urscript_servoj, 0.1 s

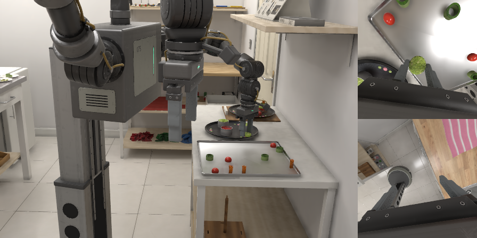R joints -9 131 13 110 -75 38 124, 386 -507 1302, 0 0 -100, 0 -100 0, 110. L joints 86 65 -110 103 -67 -7 98, 437 469 954, 0 0 -100, -49 -87 0, 41. Torso joints 869. Base. Camera 541 -1146 1521, -24 92 -30, 97 25 2
servoj([-0.1555, 2.2868, 0.2306, 1.9252, -1.3050, 0.6633, 2.1608]) # right
rq_move(0) # right
servoj([1.5013, 1.1265, -1.9119, 1.7899, -1.1779, -0.1137, 1.7028]) # left
rq_move(159) # left
set_torso([0.869])
set_base([0.000, 0.000, 0.0000])

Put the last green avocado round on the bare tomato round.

servoj([-0.1593, 2.2788, 0.2300, 1.9341, -1.2999, 0.6514, 2.1690]) # right
servoj([1.4360, 1.2700, -1.8568, 1.7915, -1.1708, -0.1267, 1.5593]) # left
rq_move(162) # left
set_torso([0.874])
set_base([0.000, 0.000, -0.0003])
